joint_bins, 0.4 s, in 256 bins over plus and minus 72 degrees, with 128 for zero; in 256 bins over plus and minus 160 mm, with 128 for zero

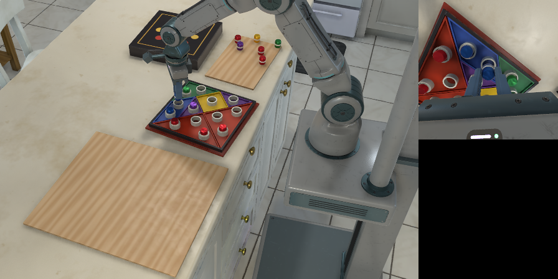R joints -7 29 -15 103 10 49 -42, 561 -41 70, 1 0 -100, 49 -87 0, 23. Torso joints 536. Base. Camera 142 1175 1096, 18 -70 -69, -97 -25 0

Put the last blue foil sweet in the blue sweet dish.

129 130 129 129 129 124 127 47 128 128 128 128
